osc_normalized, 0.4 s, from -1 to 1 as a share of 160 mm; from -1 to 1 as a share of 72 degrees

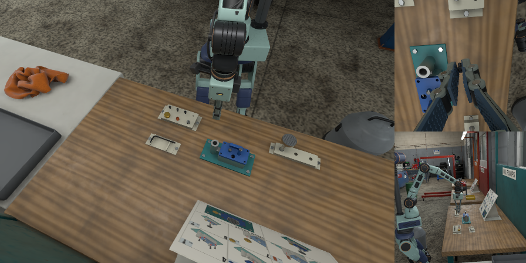R 484 -83 145, -3 0 -100, -99 14 3, 8. Base. Camera 888 -139 681, -52 -1 -85, -4 100 1

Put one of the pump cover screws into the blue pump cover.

[0.387, 0.452, -0.012, -0.001, 0.014, -0.098, 1.00, 0.000, 0.000, 0.000]
